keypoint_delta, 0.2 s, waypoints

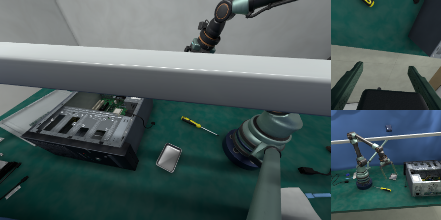R 99 252 464, -28 92 27, -96 -27 -6, 80. Camera 1256, 0 74 68, 100 0 0

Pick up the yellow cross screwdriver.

hold
